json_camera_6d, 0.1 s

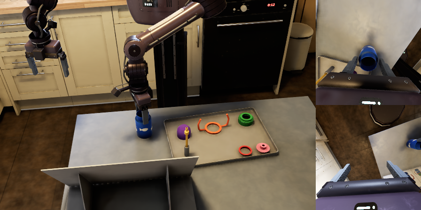R -385 -118 1269, 6 77 64, 98 7 -17, 110. L -59 38 1338, 6 77 63, -37 -57 73, 66. Base. Camera 974, -5 -77 -63
{"right": {"position": [-0.385, -0.118, 1.269], "rotation": [0.179, -0.634, 0.753, 0.982, 0.072, -0.173], "gripper": 0.110}, "left": {"position": [-0.059, 0.038, 1.338], "rotation": [-0.927, 0.278, -0.252, -0.371, -0.573, 0.731], "gripper": 0.066}, "base": [0.000, 0.000, 0.000]}

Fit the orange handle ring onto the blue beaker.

{"right": {"position": [-0.384, -0.118, 1.268], "rotation": [0.179, -0.633, 0.753, 0.982, 0.073, -0.172], "gripper": 0.110}, "left": {"position": [-0.059, 0.033, 1.335], "rotation": [-0.926, 0.280, -0.252, -0.372, -0.572, 0.731], "gripper": 0.066}, "base": [0.000, 0.000, 0.000]}
